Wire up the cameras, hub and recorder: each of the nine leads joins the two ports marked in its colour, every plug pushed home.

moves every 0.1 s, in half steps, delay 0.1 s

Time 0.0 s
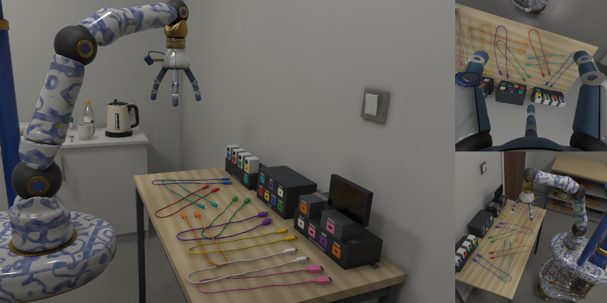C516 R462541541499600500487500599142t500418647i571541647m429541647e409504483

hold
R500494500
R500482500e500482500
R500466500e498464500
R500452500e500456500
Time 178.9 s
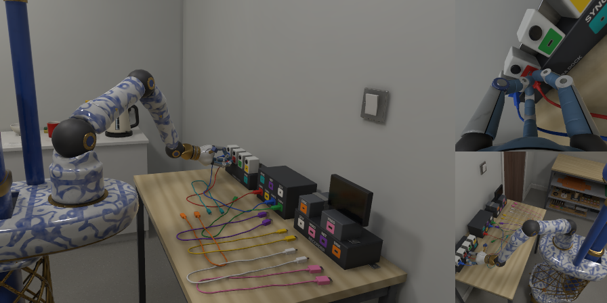C516 R505619633588527539475596489001t500499641i512504645m489503646e428533570

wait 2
R511496501t500512492i470486478m531487477
R512494502t500511493i471487479m530488479
R512492502t500510493i472488480m529488479
R513492500501500498500t500509494i472488481m528488480
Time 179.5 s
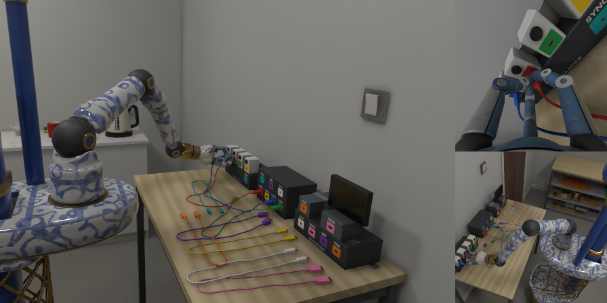C516 R505619633588527539475596489001t500499641i512504645m489504646e428533570

Rm528489481
R512496502t500509495i473488482
Rt500508495
Ri473489482
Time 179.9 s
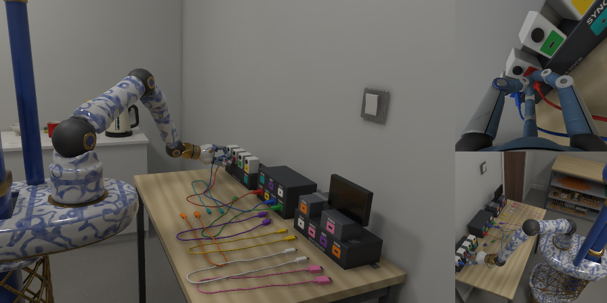C516 R505618633588527540475596489002t500499642i512504646m488504646e428532569

Rt500509494i472488481
R514494503i472488480m529489480
R514492503
R516492504
R518496505
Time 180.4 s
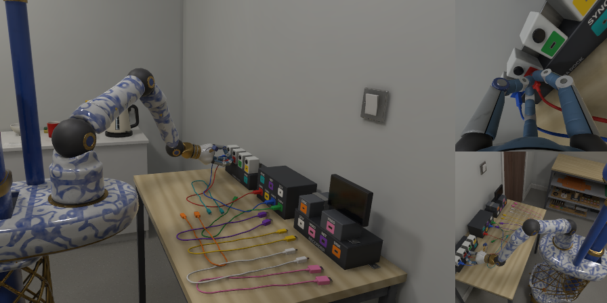C516 R506618633588527540475596489001t500499641i512504646m489504646e428532569

R518496505
hold
hold
Ri471489480m530489479
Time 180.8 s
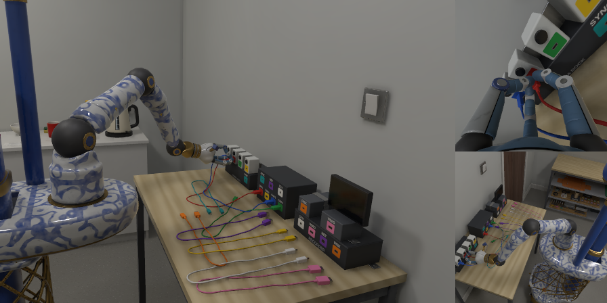C516 R506617633588527540475596489001t500499641i512504645m489504646e428532569

Rt500512493i467486475m534487474
R517500502t500516488i462483466m539484465
R517502502t500517488i461483465m540483464
R519502503
R514502498t500515488i465485468m536483467
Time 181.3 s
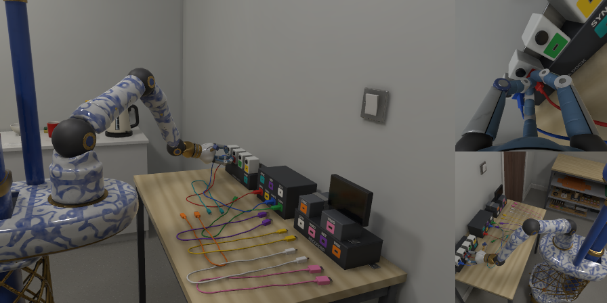C516 R507617634588527540476596489000t500503639i510501644m490502645e428532569

R511500501
R512500502t500491508i497503503m503502502
hold
R502502501
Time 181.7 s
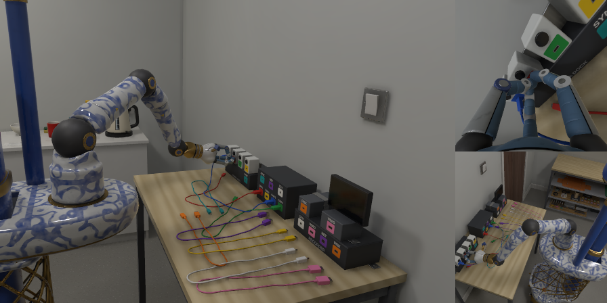C516 R508617634588526540476596489000t500503639i510501644m490502645e429533569

Rt500494505i494502501m507500500
Ri492501500
Rt500506497i480495489m521492488
Rt500517487i467487473m535484471
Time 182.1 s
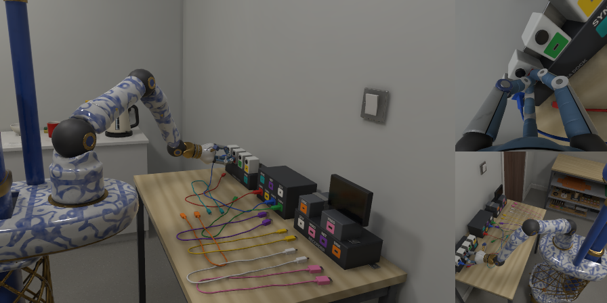C516 R507617634588526540476597489000t500500644i511500648m489502649e428533569

Rt500525479i460482459m542480457
R499498497499500502500t500518485i465485468m536483466
R487496491497500505500t500505495i479492485m523491484
R470486484492500520500t500473514i512516511m491507504
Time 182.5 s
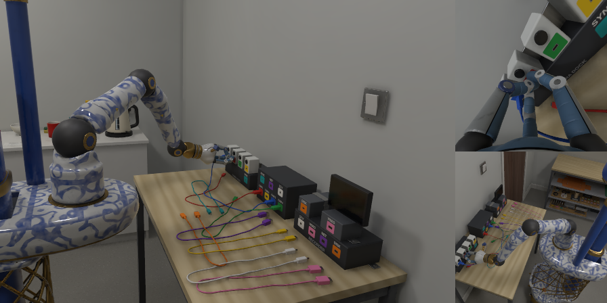C516 R507617633588527539476596489008t500517631i496486634m502497641e428532569

R457470480483500541500t500466518i522519517m483510508
R453464478480500548500t500469517m484510507
R457466480480500546500t500472512i516516507m488511503
R469478491485500533500t500479506i511511502m491509500
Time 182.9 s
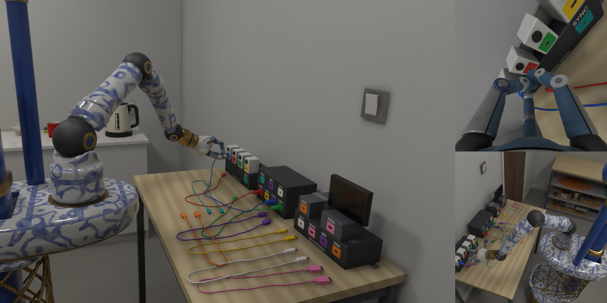C516 R498612629577554534450584478007t500493643i514499646m488505647e426513558

R488490498i506510501m492506500
Ri503507500
R500500500499500502500t500498501i500505500
Rt500499501
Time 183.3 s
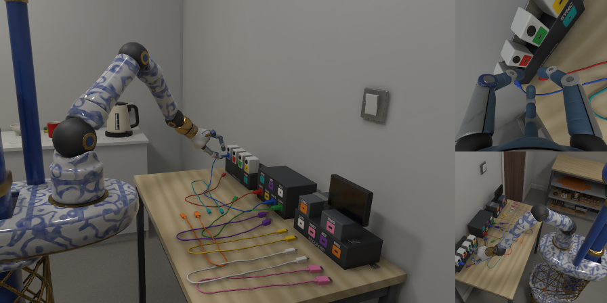C516 R495610628571563532442578474029t500478646i521510647m480511647e426511557

Ri499500500m501500500
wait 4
R497498501
hold
R500500500
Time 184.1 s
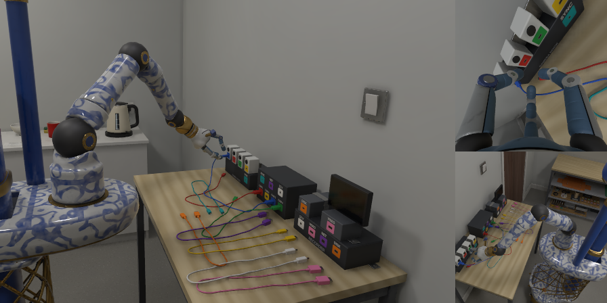C516 R494610628570564532442577474030t500477647i520511647m480512647e426511556

hold
R501500498500496500500
R502502492500486500500
R502506483499472502500t500504500i496498500m504498500
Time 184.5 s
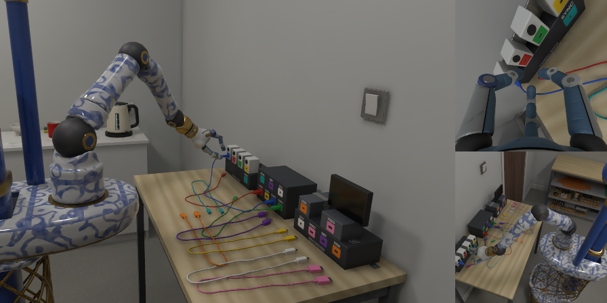C516 R494610628570564533443577472030t500477647i520511647m480512647e426511556

R505512473498454504500t500503499i495498498m504497498
R504518466495442504500t500501500i498499500m501499500
R502522465495438506500t500504500i496498500m504497500
R501520467495438506500t500502499i497498499m502499499e626514383
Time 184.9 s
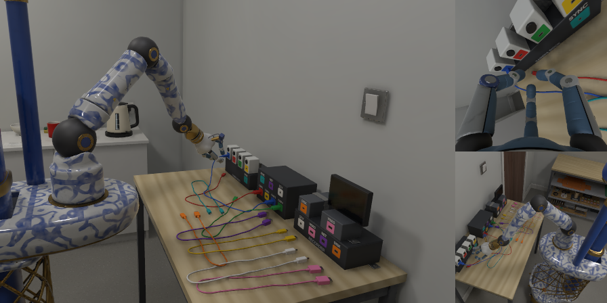C516 R495614623552566554454575452023t500480646i516510646m483510646e436507546

R502518470495438504500t500500501i499500500m501500500
R504514471497436505500t500504500i496498500m504498500
R504514471495434504500t500503501m503498501
R507514470496438503500t500505500i496497500
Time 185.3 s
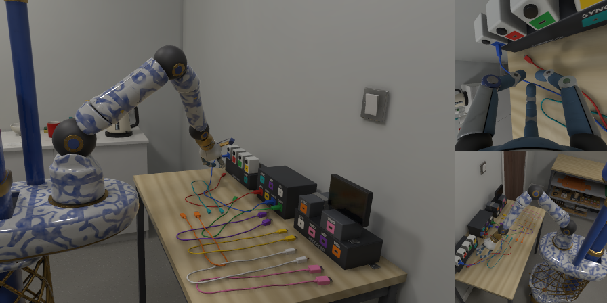C516 R494617617521570568479572433017t500483647i513508647m486508646e460513523

R507518474499448502500t500505500i495497500m504497500
R505524482499460502500t500505500i496497500m505497500
R503530490501478503500t500505500i496497500
R502536496502492501500t500505500i495497500m505497500
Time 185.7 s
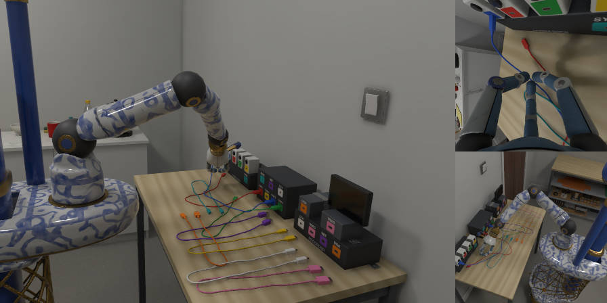C516 R494621612498571570502570429005t500489647i509505647m491505647e475529504

R500540500t500505500m505497500
R499538502t500505500
R500536500t500505498i494496497m506497497
R500532500500500500500t500506497i492496496m507496496
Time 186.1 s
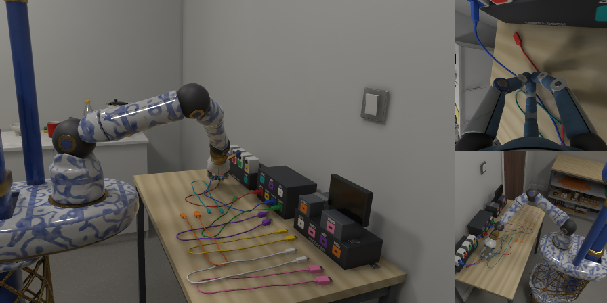C516 R494630612496571571503571429000t500492648i507504648m493504648e478537503

R498526499i493496496
R500518500i493496496m507496496
R500512500t500507497i491495496m509495496
R499512497
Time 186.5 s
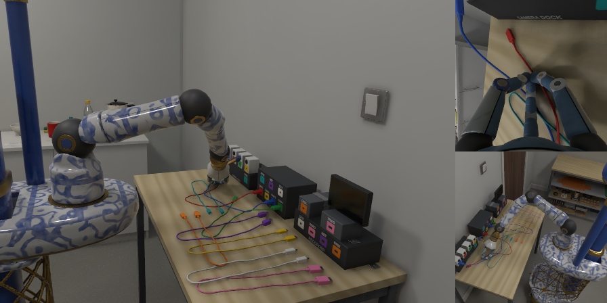C516 R495634612496570571504571430000t500492648i506502647m493503648e480541504

R498510486m509496495
R497510471
R496508455
R497508444i490500496m508498496
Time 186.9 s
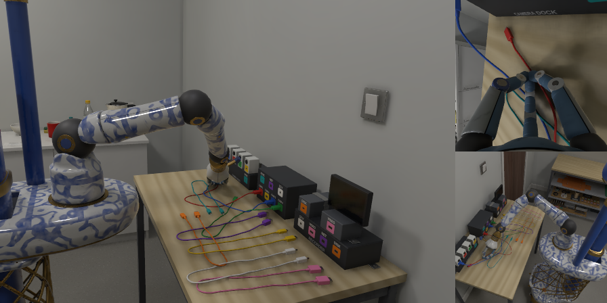C516 R494635608497570571504571430000t500490649i507498647m494501647e480541502

R497508442
R498506443
R497506449496500503500
R498504461
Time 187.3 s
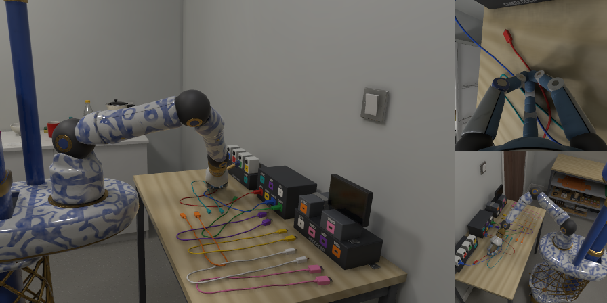C516 R494634597497570571504571430000t500489649i507498647m494500647e479540491

R499496477
R499484488i492499496
R500468491t500506497i495501497m504499497e491480486
R501452489t500502498i498501498m501500498
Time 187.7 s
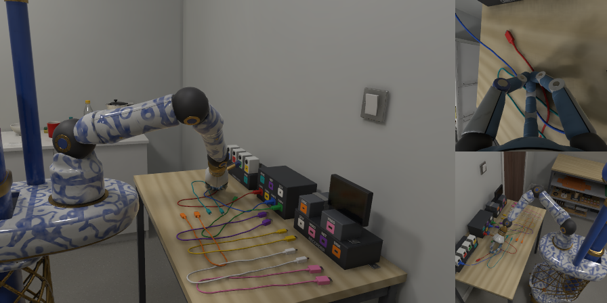C516 R494631592496571571503571429000t500492648i507502648m494503648e478536486

R500442487t500495499i505505499m494504499
R500442487t500500499i501502499m499501499
R499452488t500495499i505504499m495503499
R500468491t500491500i509505500m491505500
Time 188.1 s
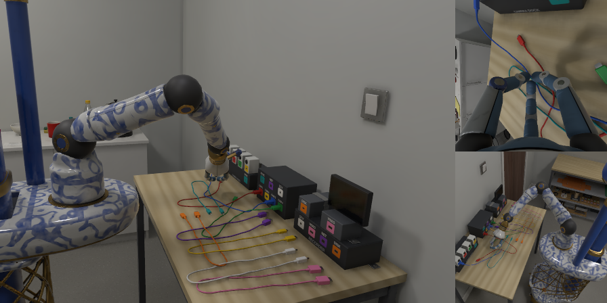C516 R494620589497571570503570429004t500490647i509505647m491505647e474530482

Rt500486500i512507500m488507500
hold
R500500500
hold
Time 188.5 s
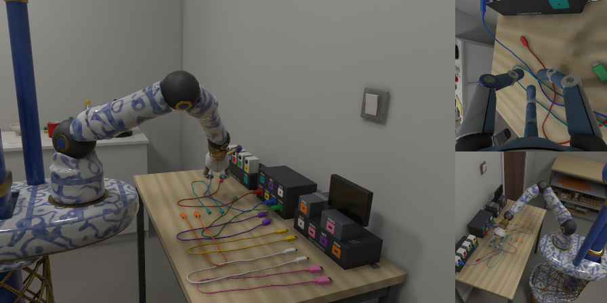C516 R494617589496571570504570429029t500477647i519511647m481511646e473527481

R499498506500502500500
R496494525500508500500
R488488548500518500500
R482482578500528500500
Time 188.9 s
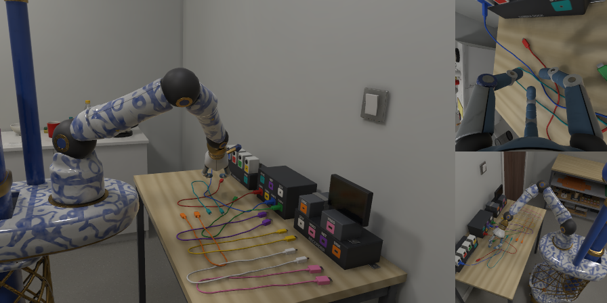C516 R493616594500571571499571429032t500476647i521512647m479512646e472523487

R479478593501532498500
R483480572501526498500
R488486544501518498500
R497494519
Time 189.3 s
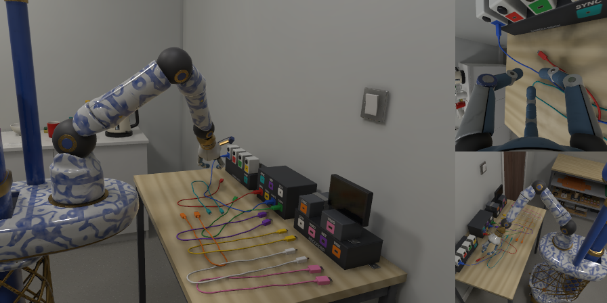C516 R489613608512571569486571430032t500476647i521512647m479512646e466514505

R499498506
hold
hold
R509514509
R518530521
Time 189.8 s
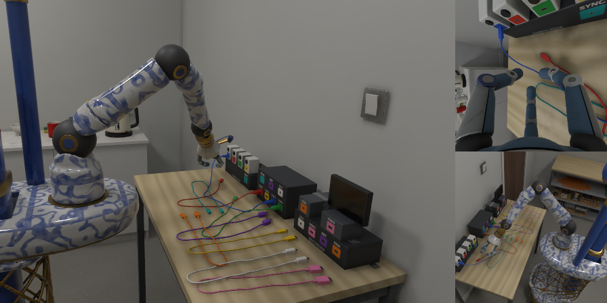C516 R489613610514571569485571431032t500476647i521512647m479512646e464513510

R529548535
R533556544
R532558539
R524556528
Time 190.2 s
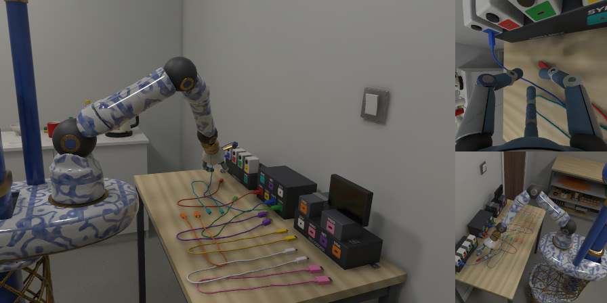C516 R495622617514571569485570431032t500476647i521512647m479512646e469522516

R512546515
R504536505
R500522500
R500512500
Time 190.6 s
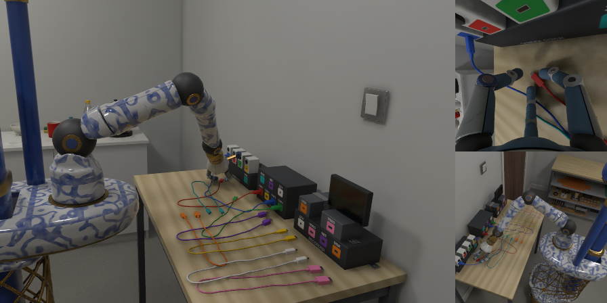C516 R498633621514571569485570431032t500476647i521512647m479512646e473531521

hold
hold
Ri501503501m499503501
Rm499504501
R500504500500498500500i501504501
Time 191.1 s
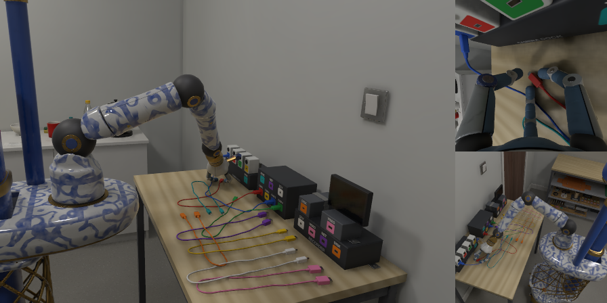C516 R498634621514571569485571431031t500476647i520510646m479510646e473532521

R499506497500496500500m499505502
R499508493500494500500t500503500i498502501m502503501
R499508493t500509500i493498501m507499501
R500508496t500513500i490497501m511498501
